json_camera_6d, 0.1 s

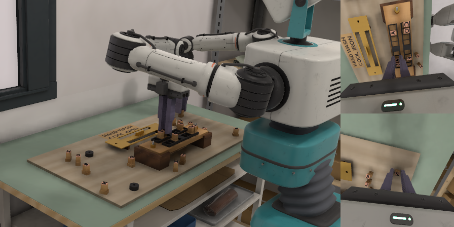R 42 -18 1832, -8 94 33, 53 -23 81, 27. L -17 48 1464, -8 94 32, 80 25 -54, 15. Base. Camera 615, 8 -94 -32
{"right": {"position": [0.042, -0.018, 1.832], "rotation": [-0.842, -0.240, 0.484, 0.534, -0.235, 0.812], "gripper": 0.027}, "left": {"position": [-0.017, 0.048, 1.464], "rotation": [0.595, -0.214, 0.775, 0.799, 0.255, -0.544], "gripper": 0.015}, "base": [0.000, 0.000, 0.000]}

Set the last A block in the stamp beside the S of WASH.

{"right": {"position": [0.041, -0.014, 1.834], "rotation": [-0.842, -0.240, 0.483, 0.533, -0.236, 0.813], "gripper": 0.027}, "left": {"position": [-0.016, 0.049, 1.464], "rotation": [0.596, -0.214, 0.774, 0.799, 0.255, -0.544], "gripper": 0.008}, "base": [0.000, 0.000, 0.000]}
